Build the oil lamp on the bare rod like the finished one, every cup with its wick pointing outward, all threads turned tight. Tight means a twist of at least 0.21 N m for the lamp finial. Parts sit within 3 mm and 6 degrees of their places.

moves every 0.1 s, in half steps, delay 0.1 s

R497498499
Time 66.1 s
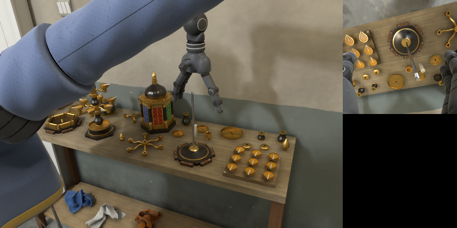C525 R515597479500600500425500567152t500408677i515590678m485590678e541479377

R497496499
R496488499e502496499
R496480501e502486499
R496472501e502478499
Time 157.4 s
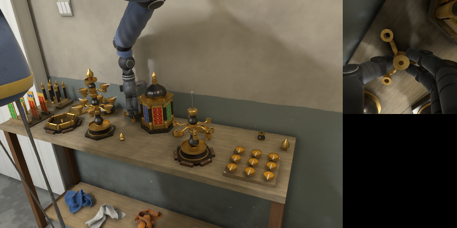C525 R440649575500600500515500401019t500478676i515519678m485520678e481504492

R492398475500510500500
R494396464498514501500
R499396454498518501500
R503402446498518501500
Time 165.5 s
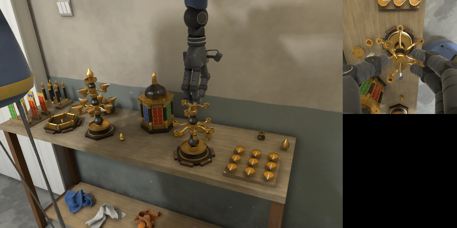C525 R519593483501600499446499416038t500469676i515529678m485530677e555460395

R601518498503548501500i500501501m500500501e508522455
R596532516503546501500i500502501e504528482
R592540528503546501500t500498501e502534499
R584544535502542499500e499540517
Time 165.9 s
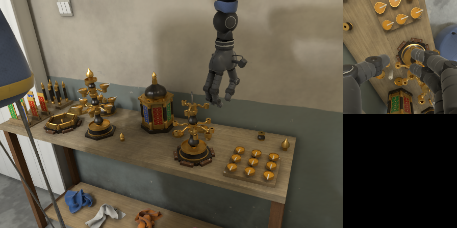C525 R540598483498600501420499440036t500470676i515529678m485529678e557463386

R577548540504542499500e498544524
R574552545504542499500e496546537
R572556545504540499500e493552540
R571556548505540496500e491550547
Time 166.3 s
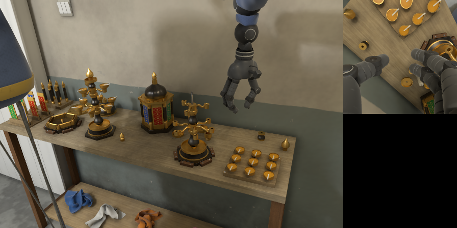C525 R558609492497600502406498467038t500469677i515529678m485529678e556471392

R570558550505540496500
R567562547503542497500
R565562548505542496500
R560566545505542496500
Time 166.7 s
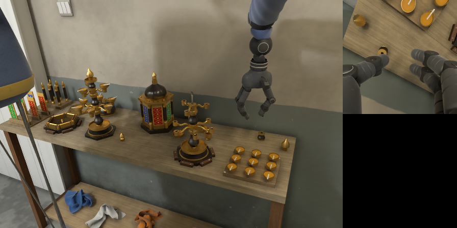C525 R573622502499600504400499497038t500469677i515529678m485529678e554482402

R554568541505540496500
R538564532503526497500
R522554520
R508528510501502497500
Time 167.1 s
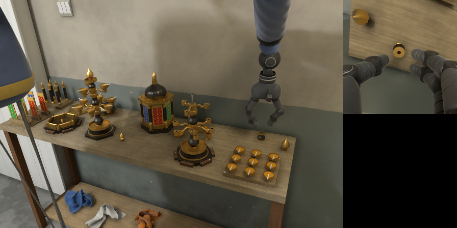C525 R584637510500600506402499520038t500469677i515529678m485529678e549495413

R499508503
hold
R496496499
R497500499
